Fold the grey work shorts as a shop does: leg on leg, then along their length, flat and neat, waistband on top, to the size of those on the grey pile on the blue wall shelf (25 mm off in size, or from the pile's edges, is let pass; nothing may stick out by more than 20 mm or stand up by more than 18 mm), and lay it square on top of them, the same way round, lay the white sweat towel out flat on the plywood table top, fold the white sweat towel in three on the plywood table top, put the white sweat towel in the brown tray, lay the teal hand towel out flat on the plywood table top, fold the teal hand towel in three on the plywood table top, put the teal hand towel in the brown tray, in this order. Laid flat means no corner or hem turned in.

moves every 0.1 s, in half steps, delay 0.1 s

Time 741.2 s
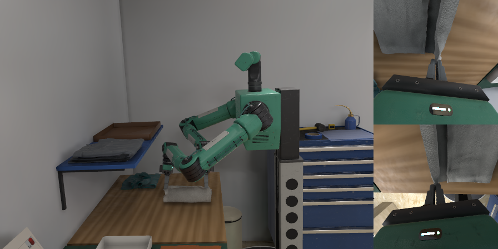C509 R517662692498595470507530595004e499595798 L462661699484596477493476403004e499608623

R507506559476500501500 L505504559480500502500e457448589
R507512559476500501500 L505510557480500502500e464450594
R505516557476500501500 L505514555482500502500e472454595
R505518555476500501500 L505516555484500502500e484472595
R506524553478500501500 L506522553484500502500e499496591
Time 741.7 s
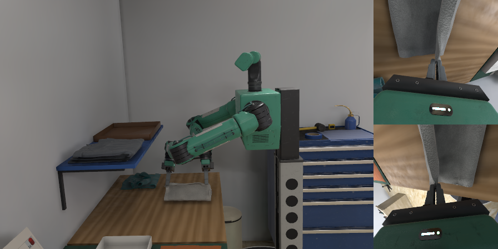C509 R518663708497587450506550586004e512598826 L463663714483590460493459409004e488595646

R506528551482500502500 L506528549486500500500
R504536547484500502500 L504534547488500501500
R505538543488500501500 L505536543490500501500
R504534535492500501500 L504534535
R503526523 L503526523
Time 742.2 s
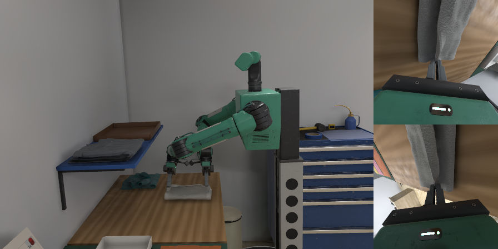C509 R519672722496577437506563577004e528599844 L464671728483584449494447415004e490597668

R503514508 L501514510
L502504502
hold
R502500498
hold
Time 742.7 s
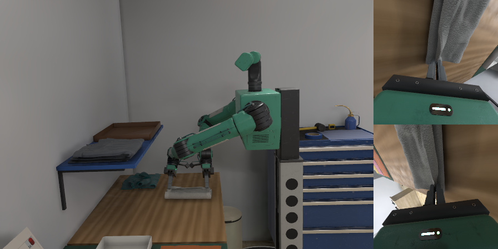C509 R519676725495577436505564576004e531599846 L464675731482584449494447415004e492599673

hold
L502498496
R501500494 L503498494
hold
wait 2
R502500498 L502502498
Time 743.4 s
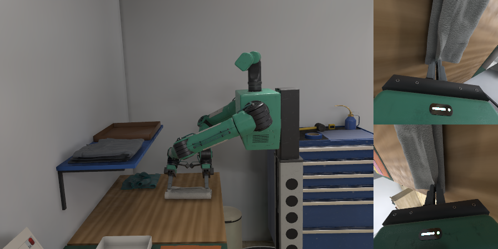C509 R519676725495577436505564576004e531600846 L464675731482584449494447415004e492599672

R502504498 L500506498
hold
hold
hold
R502498498500500500520 L502496498500500502520
